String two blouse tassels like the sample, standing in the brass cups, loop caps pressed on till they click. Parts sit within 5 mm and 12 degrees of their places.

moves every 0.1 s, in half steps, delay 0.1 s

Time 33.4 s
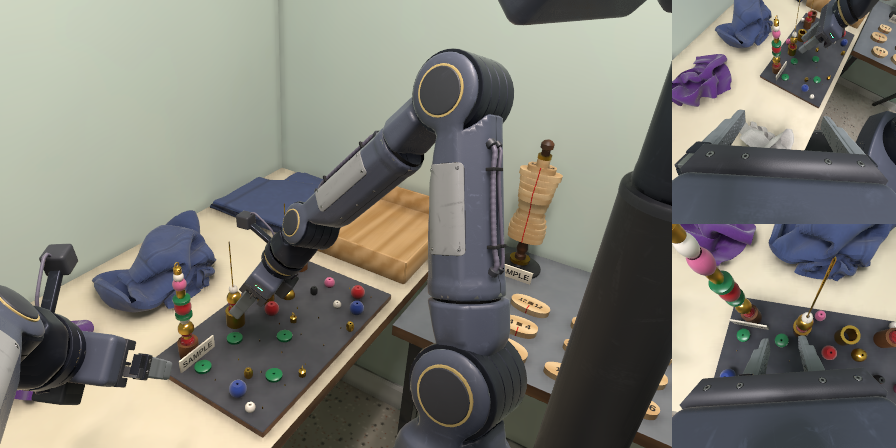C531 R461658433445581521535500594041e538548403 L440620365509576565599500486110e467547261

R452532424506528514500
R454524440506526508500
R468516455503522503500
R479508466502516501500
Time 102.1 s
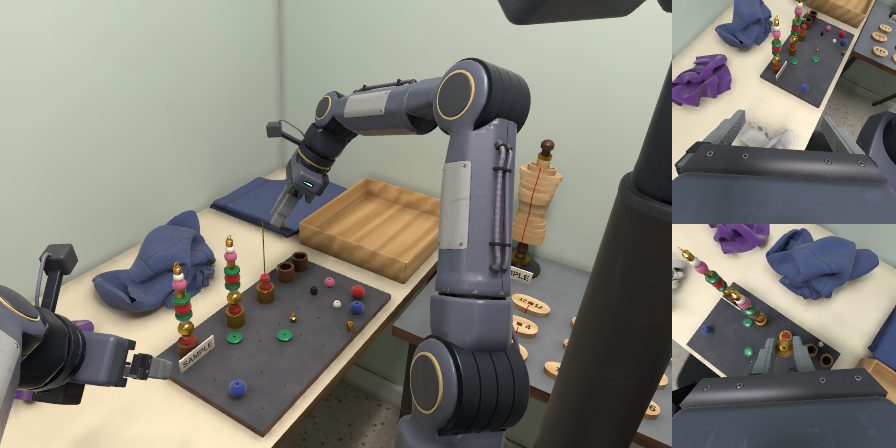C531 R475629468450587494489500599025e547553411 L440620365509576565599500486110e467547261

hold
hold
hold
hold
hold
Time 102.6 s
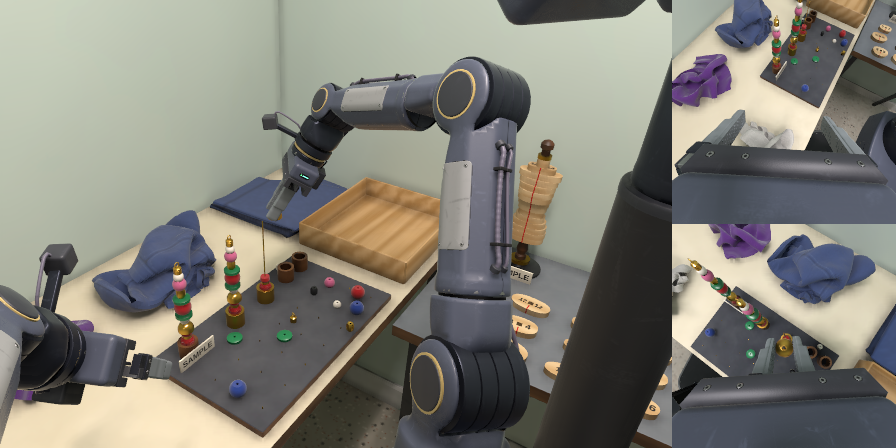C531 R474626468450586494489500599025e547552410 L440620365509576565599500486110e467547261

R489498496
R475498494
R473500494
R480502496
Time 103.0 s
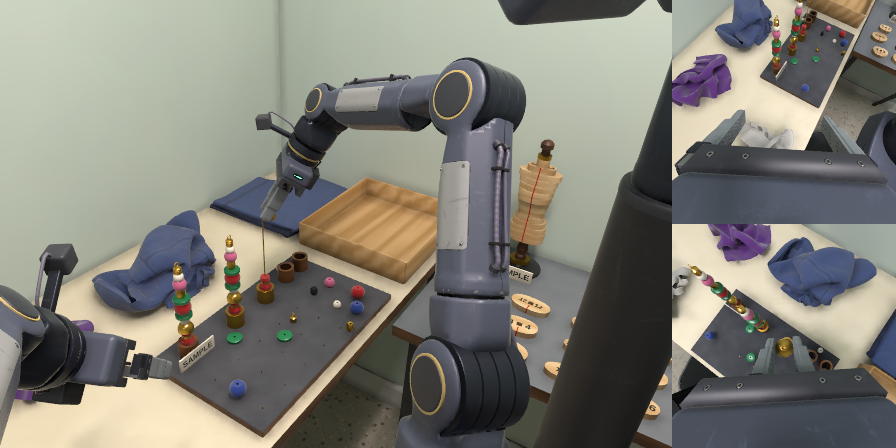C531 R471626467450586494489500599025e546553411 L440620365509576565599500486110e467547261

R489502496502500501500
R496504499
R501510498
R501520496
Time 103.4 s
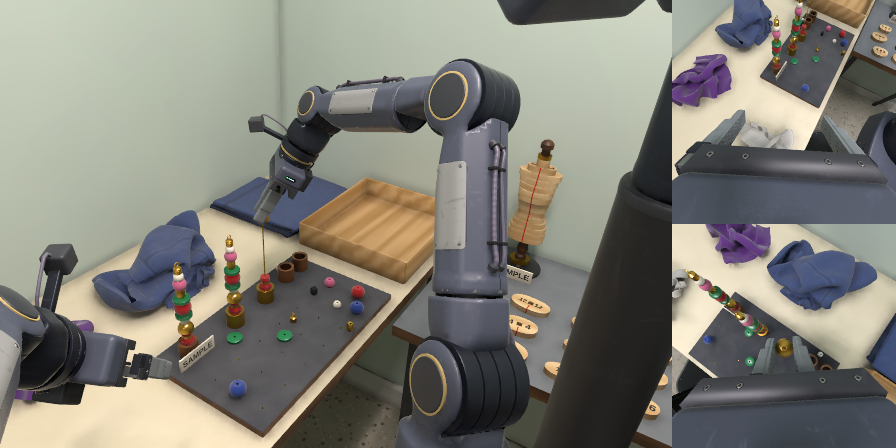C531 R468628467450586495489500599025e545553412 L440620365509576565599500486110e467547261

R501536498e502510515
R501552498
R503566499
R501576498
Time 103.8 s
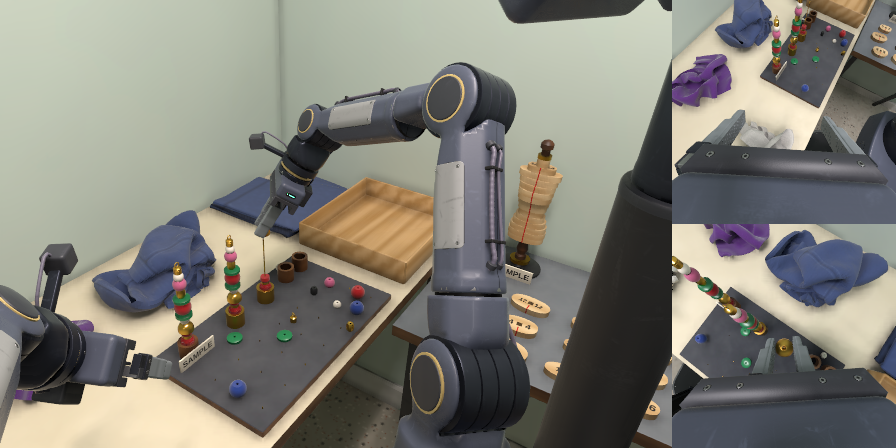C531 R468637467450586495489500599025e545555415 L440620365509576565599500486110e467547261

R501582498
R503580499
R503564499
R503548497500500500515
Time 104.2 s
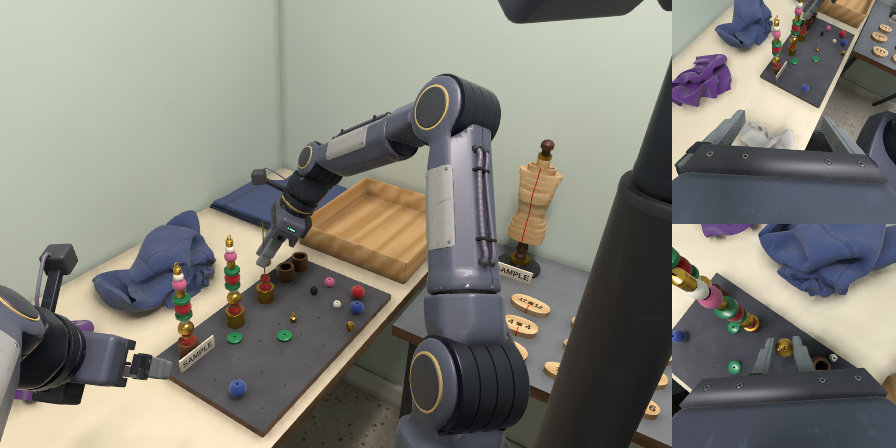C531 R468656467450586494489500599025e542562422 L440620365509576565599500486110e467547261

R501530496
R501516498
hold
hold
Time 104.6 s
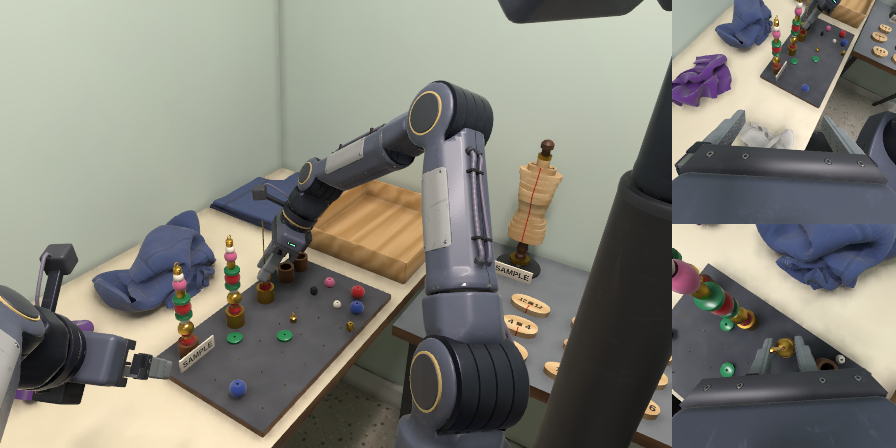C531 R468660467450586494489500599037e542564424 L440620365509576565599500486110e467547261

hold
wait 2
R513496498
R529492501500500500489
R556488503
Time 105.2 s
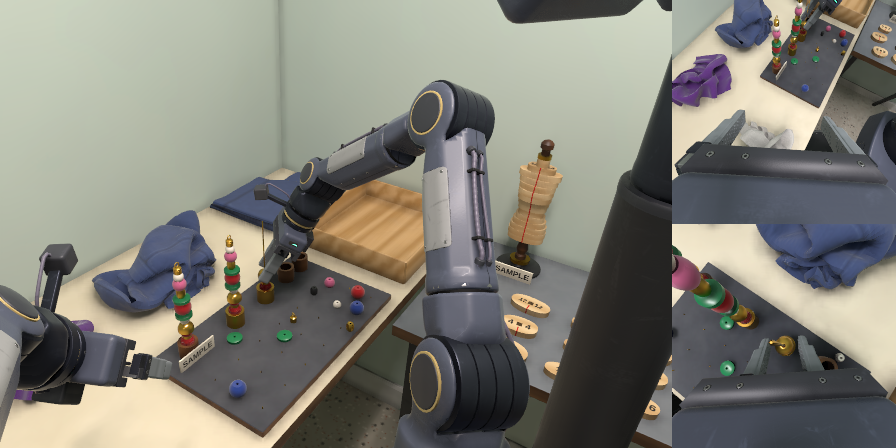C531 R470660467450586494489500599040e542563424 L440620365509576565599500486110e467547261

R579486503500502500500
R595490496500508500500e549476471
R601498485500514500500e549474465
R599506478500516500500
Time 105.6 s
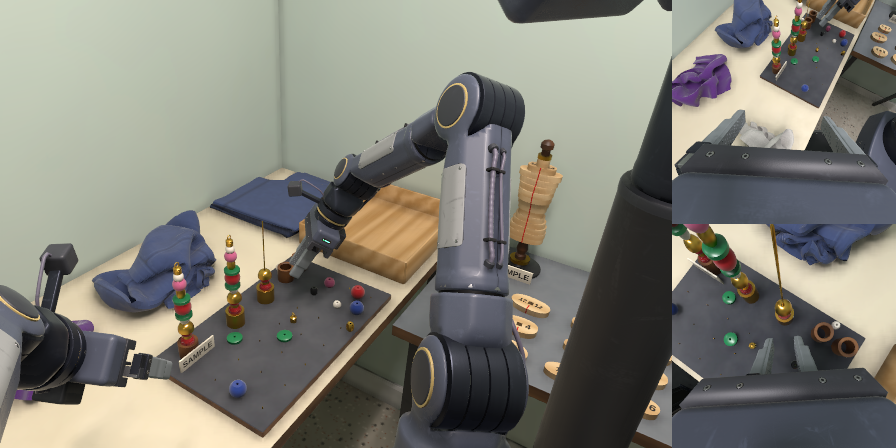C531 R487658467450586496493500600029e550559419 L440620365509576565599500486110e467547261

R591512476500516500500
R575520479501514498500
R560524483501512498500
R537520488500506500500
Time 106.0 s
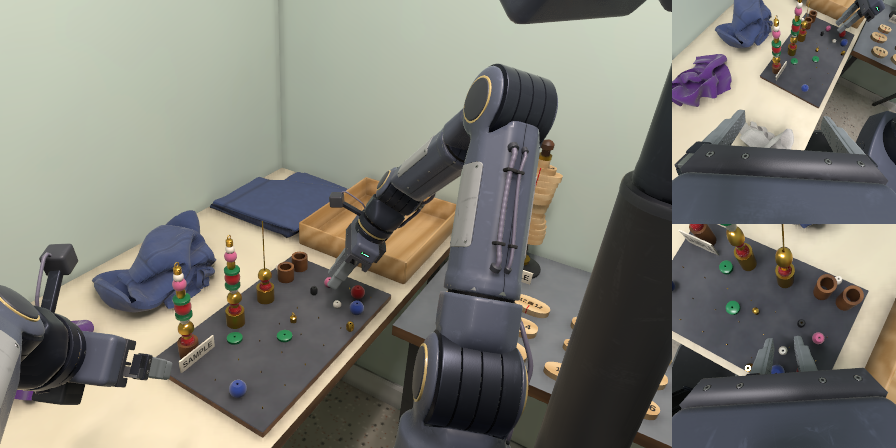C531 R505662463450587502504500600029e557555412 L440620365509576565599500486110e467547261

R521514492
R510508495
hold
R501498498500502500500
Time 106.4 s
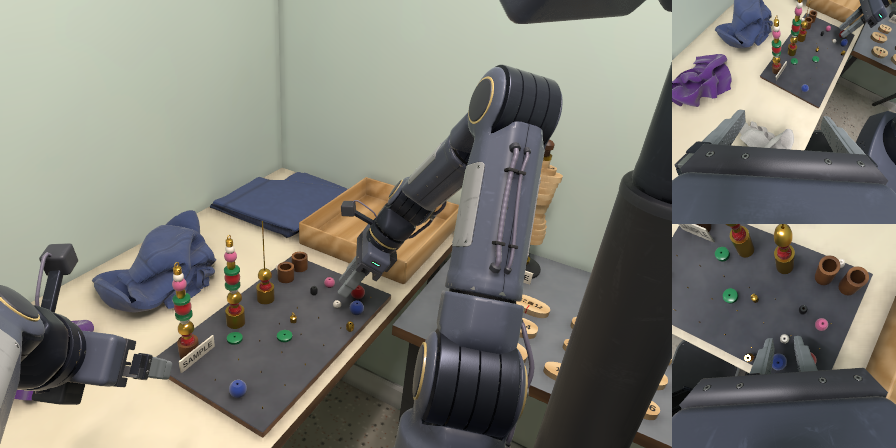C531 R509665462450586503506500600029e558555412 L440620365509576565599500486110e467547261

hold
hold
hold
R494514498
R488530498
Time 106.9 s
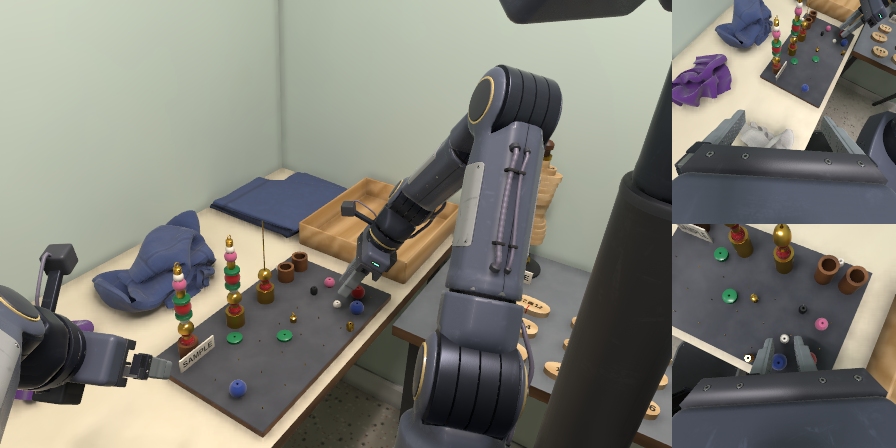C531 R509665462450587504507500600029e558556413 L440620365509576565599500486110e467547261

R484542497
R484542497500500500482
R490528499
R494514498
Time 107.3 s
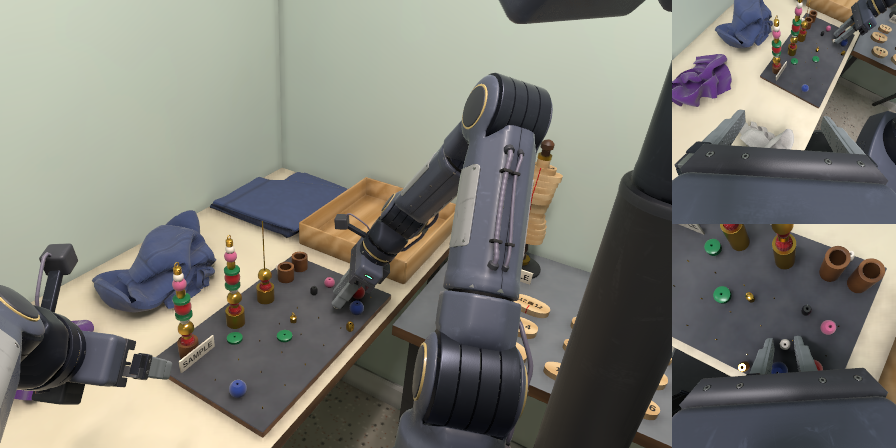C531 R505674462450587503506500600029e558560419 L440620365509576565599500486110e467547261

hold
hold
R501498498
hold
R501498498500500500495
